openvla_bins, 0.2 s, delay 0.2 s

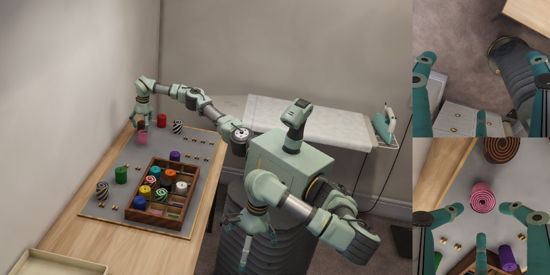R -333 -59 2036, -10 84 54, 99 12 -1, 63, tips 0 -40 147, 34 20 147, -34 20 147. L 126 325 1160, -10 84 54, -67 -45 58, 142, tips 0 82 147, 71 -41 147, -71 -41 147. Base. Camera 2014, 10 -83 -54

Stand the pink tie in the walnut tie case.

128 128 129 128 128 128 114 128 128 128 128 128 128 128 128 128 128 128 128 128 128 128 255 128 128 128 128 128 128 128 128 128 128 128 128
